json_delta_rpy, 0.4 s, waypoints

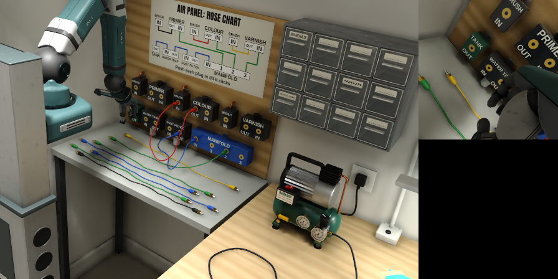R 488 88 135, 1 0 -100, 99 17 1, 11, tips 17 28 106, 18 66 108, 7 43 74. Camera -746 -1068 897, 77 47 -43, 56 -82 10

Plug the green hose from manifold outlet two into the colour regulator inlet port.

{"arm": {"position": {"x": 23.7, "y": 89.9, "z": -91.0}, "rotation": {"roll": 22.2, "pitch": 4.5, "yaw": -17.8}, "thumb": {"thumb_x": -0.1, "thumb_y": -0.2, "thumb_z": 0.0}, "index": {"index_x": 0.0, "index_y": 0.0, "index_z": -0.1}, "middle": {"middle_x": 0.0, "middle_y": -0.1, "middle_z": -0.6}}}
